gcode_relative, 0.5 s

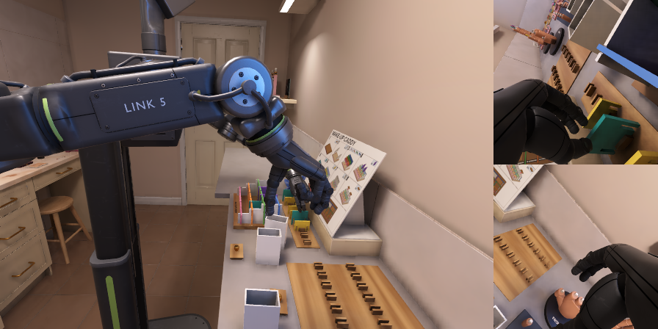R 302 -470 322, 0 0 -100, 100 0 0, 65, tips 13 1 105, 20 78 106, 5 78 105, -8 34 56, -18 33 50. L 547 -41 79, 32 -15 -94, 23 97 -8, 13, tips 12 -27 105, 20 -52 106, 5 -52 105, -9 -33 56, -18 -33 50. Base. Camera 146 -783 497, 23 93 -30, 97 -22 4

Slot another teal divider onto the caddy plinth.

T1 G91 G1 X0.0 Y0.0 Z0.0 A0.0 B0.0 C0.0 S65.0
T2 G91 G1 X0.6 Y-0.2 Z-14.5 A0.2 B-0.1 C0.0 S12.8
